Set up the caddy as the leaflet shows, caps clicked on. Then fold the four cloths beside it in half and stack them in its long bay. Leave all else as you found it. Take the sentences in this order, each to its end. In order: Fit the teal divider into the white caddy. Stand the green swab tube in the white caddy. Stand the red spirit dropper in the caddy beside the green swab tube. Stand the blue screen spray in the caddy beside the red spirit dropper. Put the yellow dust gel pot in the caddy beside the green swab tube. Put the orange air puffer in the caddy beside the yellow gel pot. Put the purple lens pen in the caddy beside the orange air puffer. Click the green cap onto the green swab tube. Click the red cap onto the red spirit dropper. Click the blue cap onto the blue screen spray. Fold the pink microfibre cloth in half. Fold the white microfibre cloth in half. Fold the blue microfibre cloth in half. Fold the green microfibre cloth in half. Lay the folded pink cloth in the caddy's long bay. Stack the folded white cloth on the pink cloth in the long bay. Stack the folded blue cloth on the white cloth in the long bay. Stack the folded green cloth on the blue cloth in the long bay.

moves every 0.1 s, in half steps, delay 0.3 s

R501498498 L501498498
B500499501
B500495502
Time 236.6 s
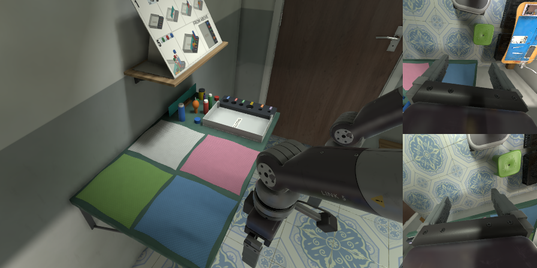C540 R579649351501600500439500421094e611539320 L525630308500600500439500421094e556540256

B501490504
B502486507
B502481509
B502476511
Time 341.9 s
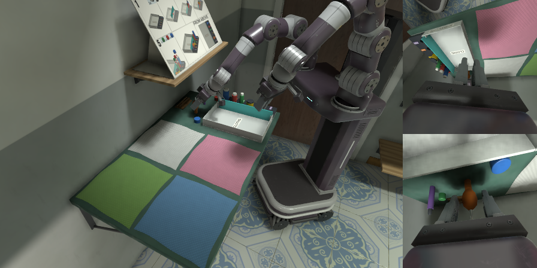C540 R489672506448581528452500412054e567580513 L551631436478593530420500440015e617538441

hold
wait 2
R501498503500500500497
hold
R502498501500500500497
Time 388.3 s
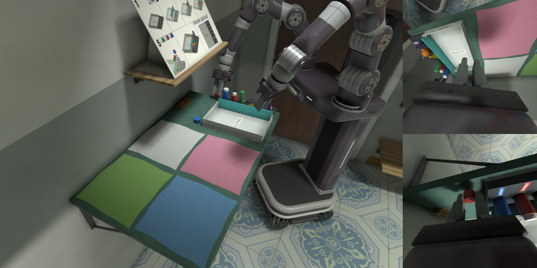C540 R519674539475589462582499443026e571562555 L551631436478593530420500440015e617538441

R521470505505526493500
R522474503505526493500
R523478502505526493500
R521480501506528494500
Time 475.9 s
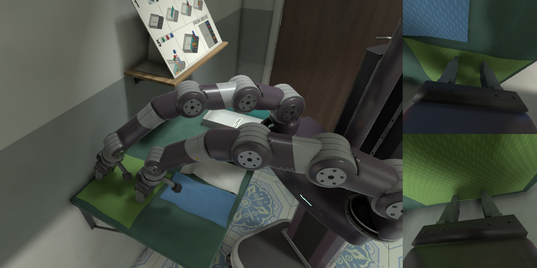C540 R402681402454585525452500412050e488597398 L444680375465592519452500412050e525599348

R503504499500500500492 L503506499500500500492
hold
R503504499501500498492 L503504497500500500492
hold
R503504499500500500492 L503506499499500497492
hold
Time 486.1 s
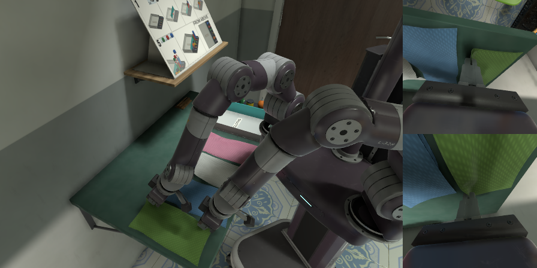C540 R453678368453586521453496412002e514571378 L494677344464592516452497412002e553566331

hold
R502498501500500500534 L502498501500500500534
hold
hold
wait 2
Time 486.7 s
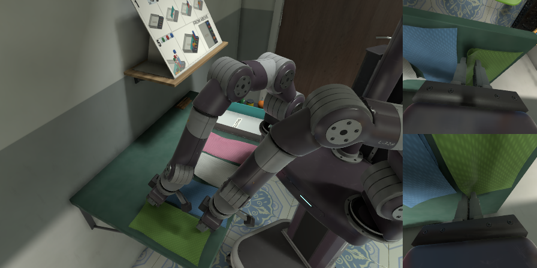C540 R453678368453586521453496412036e514571378 L494677344464592516452497412036e553566331

R504496501 L502496501
R503492503 L503492503
R504488506 L504490506
R504486506 L504488506
R504488506 L505488504
R505486504 L505486504
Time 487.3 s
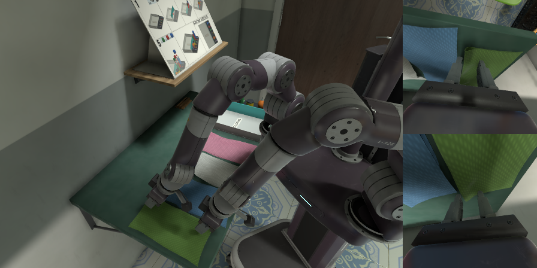C540 R453677369453586521453496412036e514570379 L495676344464592516452497412036e554565332

R508480503 L506482502
R508476501 L508478501
R511476499 L509478499
R510478497499500497500 L507478498499498497500
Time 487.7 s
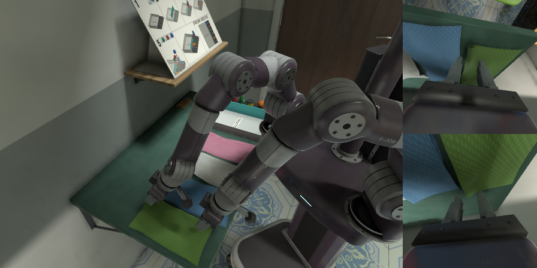C540 R454675370453586521453496412036e516568380 L495673345464592516452497412036e554562332

R509482493496498492500 L508482496498498495500
R508488488494496487500 L508484494496496492500
R508488484493494483500 L510486491493494489500
R507490479491494482500 L512490489492494487500
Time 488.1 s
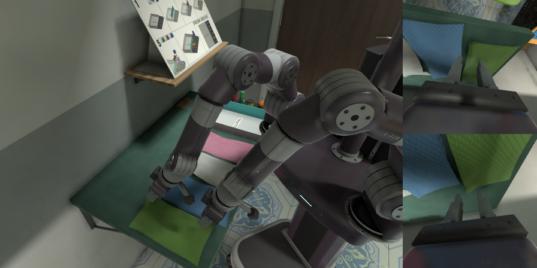C540 R456670369454586521453496412036e517565381 L497669345465592515453497412036e555558332

R507490473489494482500 L513492488491494484500
R509492474490492480500 L512492485491492484500
R509494474490492480500 L510492482491492484500
R509494475489492482500 L510492484490492486500
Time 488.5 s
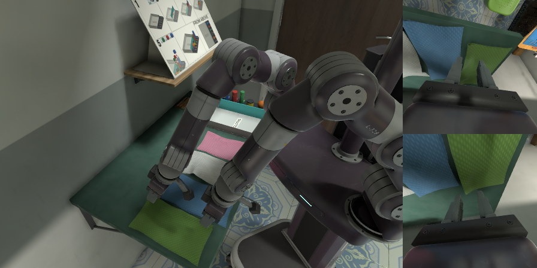C540 R457668365465592514456497410036e516561382 L499667343473596510456497410036e549551333

R507494479489494482500 L507494486490494486500
R506494483491494484500 L506494487493494489500
R503496484493496489500 L505494491494496492500
R506498489496496492500 L504494495496498494500
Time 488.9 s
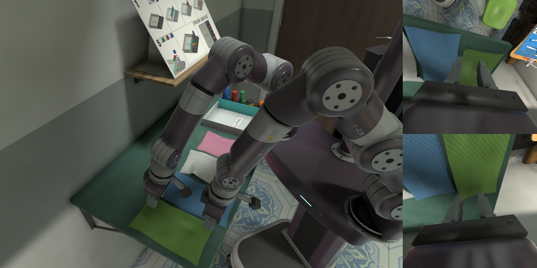C540 R458667360476597507460497408036e514561382 L501666340483598503460496408036e549551334

R504496495 L505498498
hold
hold
hold
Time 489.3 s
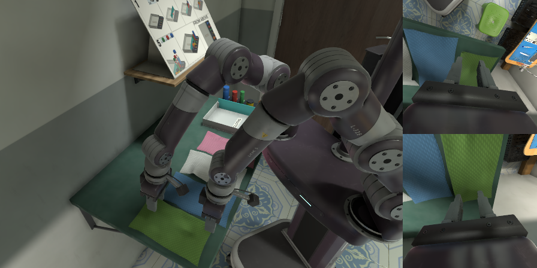C540 R459666357485599501463496407036e512562382 L502665338490599498463495407036e548551334

B499499500
B494495499
B486488497
B477482495
B470476494
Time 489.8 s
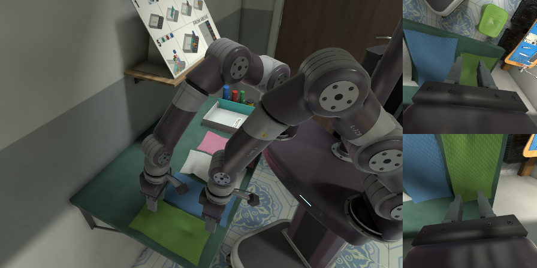C540 R459666357485599501463496407036e512562383 L502665338490599498463495407036e548551334

B463471493
B458466492
B453462490
B450459490
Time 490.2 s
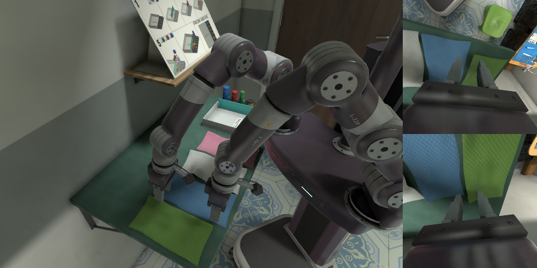C540 R464666369485599502462496408036e518561394 L507665349490599498461495408036e553551344

B447458489
B446457489
B446457489
L501498498 B448458490
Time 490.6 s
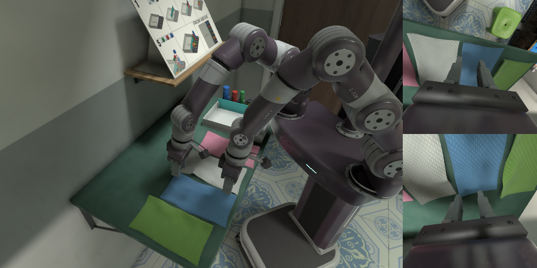C540 R476666394485599502459496409036e531562418 L518665373490599499459495409036e564551367

B450460490
B454463491
B459467492
B465472493
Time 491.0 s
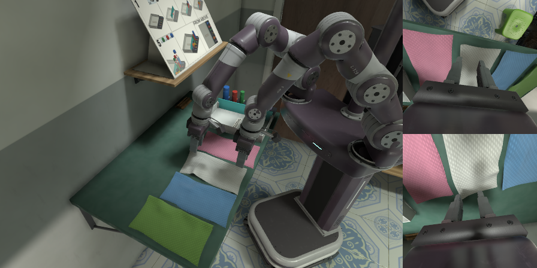C540 R492666424485599502457496410036e546562445 L533665401490599499456494410036e579551394

B471477494
B479483495
B487490497
B494496499
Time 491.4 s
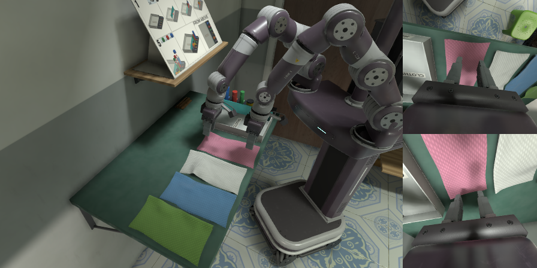C540 R505666449485599503454496411036e561562470 L546665425490599499454494412036e592551418

hold
hold
hold
hold
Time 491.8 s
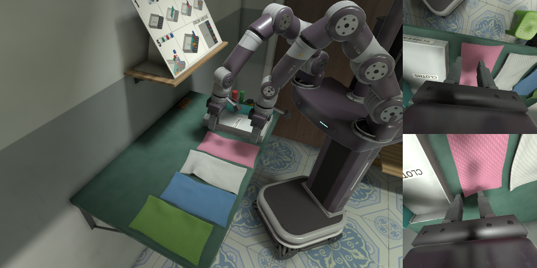C540 R509666455485599503453495412036e564562474 L550665431490599499453494412036e595551422

hold
hold
hold
R502504501 L502504501
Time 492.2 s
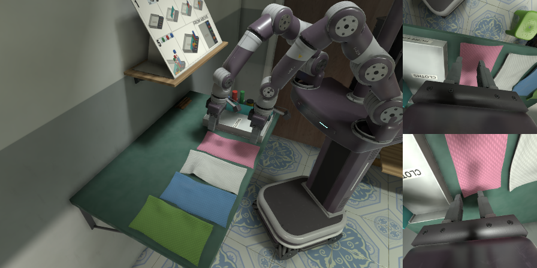C540 R509666454485599503453496412036e564562474 L549665430490599499453495412036e595551422

R503510503 L503510503
R504518506 L504518506
R504524506 L504524508
R504528506 L503528510
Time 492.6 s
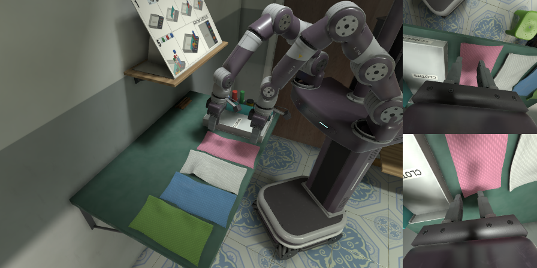C540 R509667454485599503454496412036e564562474 L549666430490599499453495412036e594552422

R504528506500502500500 L503528510
R504526506 L504528508
R504524506 L504524508502502501500
R502520505 L502520507
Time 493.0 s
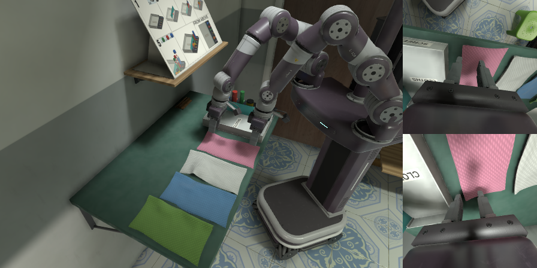C540 R509673456486599503453496412036e562565473 L550671432490599499453495412036e591556424

R503514503 L502514505
hold
R502500501
L503498499
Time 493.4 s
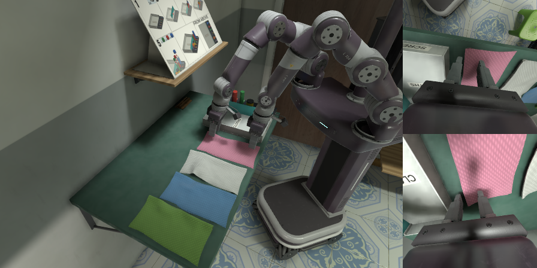C540 R510678457486599503453496412036e560568473 L550676434490600500452495412036e588559425

hold
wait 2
R503498499
L501500498
hold
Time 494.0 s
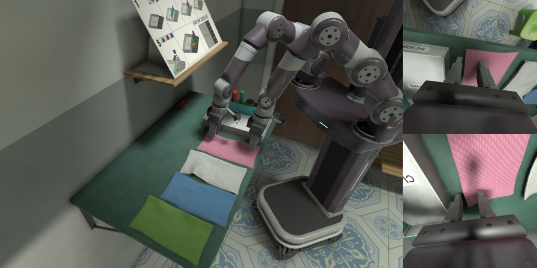C540 R510678457486599503453496412036e560568473 L550677434490599500452495412036e588559425

L503498499
hold
L503498499
R501502498 L503502499
R501508498 L503508499
R503514499 L502514501
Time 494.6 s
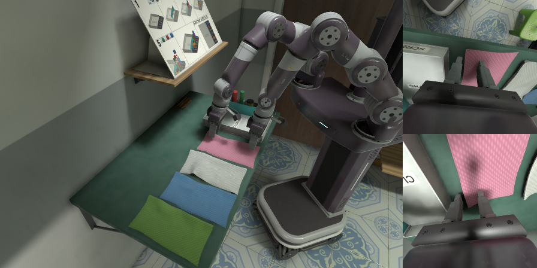C540 R510678457486599503453496412036e560568473 L550677434490599500452495412036e588559425

R502514501 L500516500
R502512501 L500512500
R500508500 L503508499
R501506498 L504506499
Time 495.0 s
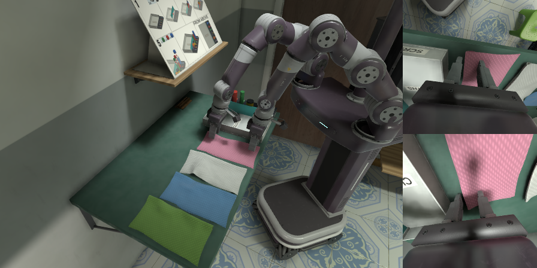C540 R510681457486599503453496412036e559570472 L550680434490599500452495412036e586561426

R503504499 L503504499
L502504501
hold
hold
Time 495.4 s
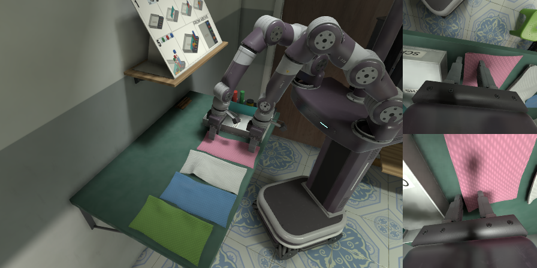C540 R510682457486599503453496412036e558571472 L550681434490599500452495412036e586562426

hold
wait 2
R501502498 L501504498
R500502494 L498502493
R498502489500500500500 L497502490
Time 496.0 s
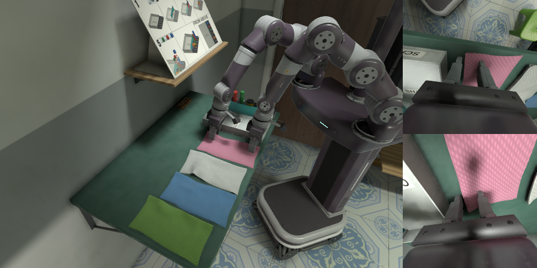C540 R510682457486599503453496412036e558571472 L550681434490599500452495412036e586562426

R494502485 L494502487
R493502483 L494502485
R494500485 L494502485
R498500489 L496502488
